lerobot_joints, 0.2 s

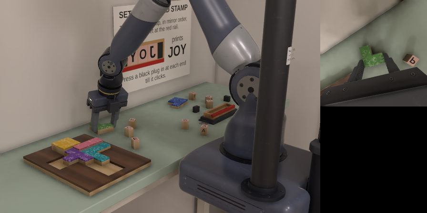R joints -16 42 99 -21 23 -135, 522 98 23, 31 -6 -95, -19 -98 0, 54. Torso joints 494. Camera -434 845 496, 66 -68 -32, -72 -70 1
{"j1.pos": -15.7, "j2.pos": 42.4, "j3.pos": 99.2, "j4.pos": -20.6, "j5.pos": 23.3, "j6.pos": -135.4, "grip.pos": 49, "t1.pos": 493.8}

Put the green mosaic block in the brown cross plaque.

{"j1.pos": -15.8, "j2.pos": 40.8, "j3.pos": 99.2, "j4.pos": -19.5, "j5.pos": 24.9, "j6.pos": -136.5, "grip.pos": 44, "t1.pos": 493.9}
